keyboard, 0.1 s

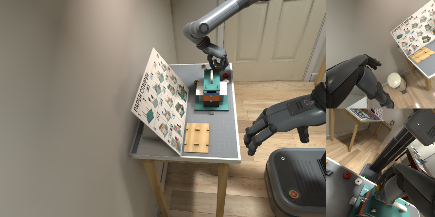R 170 664 938, 0 100 0, 96 0 -27, 18, tips 17 29 124, 25 63 125, 6 64 125, -13 40 63. L 198 450 332, 0 100 0, 100 0 -9, 96, tips 17 13 122, 29 -106 123, 6 -107 125, -18 -107 121. Base. Camera 1609, -9 69 72, 99 14 0

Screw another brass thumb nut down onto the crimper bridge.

R> e11 x15
